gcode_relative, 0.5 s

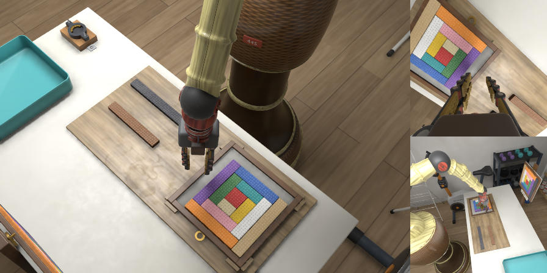R 628 22 91, 1 0 -100, 40 -92 0, 39. Base. Camera 1104 232 1093, -48 -19 -86, -42 91 3

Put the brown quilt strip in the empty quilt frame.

G91 G1 X-29.0 Y-100.0 Z-2.5 A0.2 B0.2 C19.6 S38.6
